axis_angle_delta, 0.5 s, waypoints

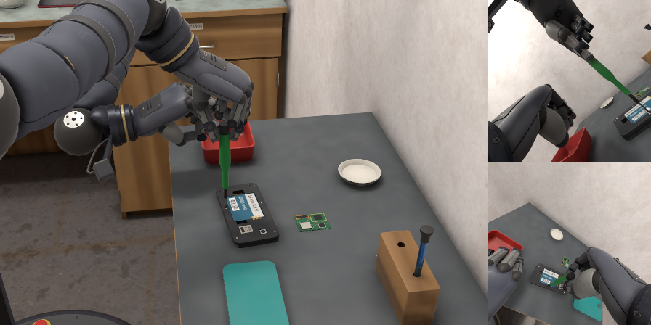R 425 -103 1026, -1 0 -100, 99 17 -1, 3, tips 15 35 125, 15 61 125, 7 45 62, -10 43 56, -22 42 51. L 408 9 964, 78 31 -54, -55 -5 -83, 0, tips 21 -44 80, 18 -46 124, 6 -43 74, -10 -40 66, -22 -39 59. Base. Camera 509 -868 1489, -6 83 -56, 100 7 -1

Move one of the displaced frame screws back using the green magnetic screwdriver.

right position: 0.2 -0.5 0.0; gripper: 0.0; thumb: 0.1 1.1 -0.3; index: 0.2 -1.1 -0.4; middle: 0.0 0.0 0.0; ring: 0.0 -0.1 0.0; little: 0.1 0.0 0.0
left position: 0.0 0.0 0.0; thumb: 0.0 0.0 0.0; index: 0.0 -0.1 0.1; middle: 0.0 0.0 0.0; ring: 0.0 0.0 0.0
base: 0.0 0.0 0.0
